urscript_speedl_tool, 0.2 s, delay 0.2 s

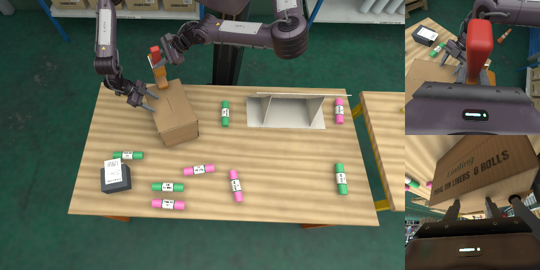R -232 944 583, 68 73 -10, 14 0 99, 60. L -198 756 662, -79 59 -14, -36 -27 89, 22. Base. Camera 1153, -1 91 41, 100 1 0

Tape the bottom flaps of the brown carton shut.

speedl(in_tool([-0.002, -0.001, 0.001, 0.00, 0.00, 0.00]), a=5) # right
rq_move(116) # right
speedl(in_tool([0.023, -0.122, -0.016, -0.18, 0.00, -0.22]), a=5) # left
rq_move(255) # left
set_base([0.000, 0.000, 0.00])
